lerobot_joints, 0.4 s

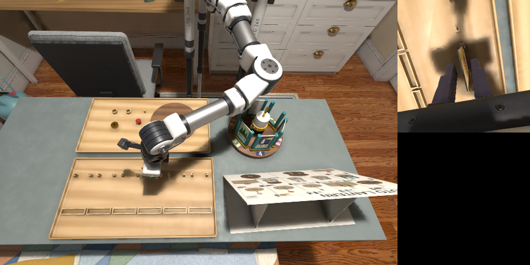R joints -39 79 87 84 94 80 31, 832 -85 880, 6 -23 -97, -96 -27 1, 22. Torso joints 680. Base. Camera 1018 111 1509, -50 -11 -86, -25 97 2
{"j1.pos": -38.7, "j2.pos": 79.2, "j3.pos": 87.3, "j4.pos": 83.6, "j5.pos": 93.8, "j6.pos": 79.8, "j7.pos": 30.6, "grip.pos": 20, "t1.pos": 680.1, "forward.pos": 0.0, "left.pos": 0.0, "turn_left.pos": 0.0}

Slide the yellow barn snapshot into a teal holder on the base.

{"j1.pos": -38.7, "j2.pos": 79.5, "j3.pos": 87.2, "j4.pos": 83.7, "j5.pos": 93.6, "j6.pos": 80.0, "j7.pos": 30.5, "grip.pos": 0, "t1.pos": 680.1, "forward.pos": 0.0, "left.pos": 0.0, "turn_left.pos": 0.0}
